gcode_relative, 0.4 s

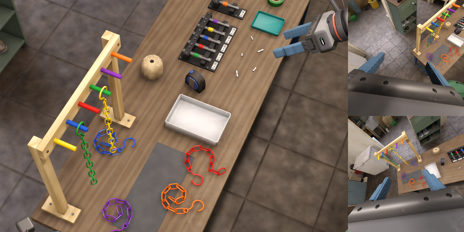R 441 -376 603, 80 14 -59, -9 -93 -35, 87. L 795 265 622, 56 -47 -68, -80 -51 -31, 110. Camera 417 520 1665, 17 -50 -85, -95 -32 0

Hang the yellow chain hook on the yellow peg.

T1 G91 G1 X49.4 Y21.8 Z-15.0 A-2.7 B0.3 C0.0 S41.5
T2 G91 G1 X0.3 Y-0.3 Z-0.2
